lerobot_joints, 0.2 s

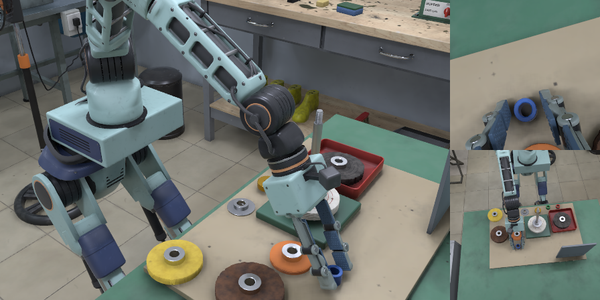R joints 35 40 32 92 -30 25 9, 695 -123 43, 50 0 -86, -1 -100 0, 42. Torso joints 289. Base. Camera 922 -691 630, -53 67 -53, 78 62 0
{"j1.pos": 35.3, "j2.pos": 40.3, "j3.pos": 31.7, "j4.pos": 91.6, "j5.pos": -29.7, "j6.pos": 25.1, "j7.pos": 9.0, "grip.pos": 30, "t1.pos": 289.0, "forward.pos": 0.0, "left.pos": 0.0, "turn_left.pos": 0.0}

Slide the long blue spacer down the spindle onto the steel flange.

{"j1.pos": 35.3, "j2.pos": 40.3, "j3.pos": 31.7, "j4.pos": 91.6, "j5.pos": -29.7, "j6.pos": 25.1, "j7.pos": 9.1, "grip.pos": 1, "t1.pos": 289.0, "forward.pos": 0.0, "left.pos": -0.1, "turn_left.pos": 0.0}
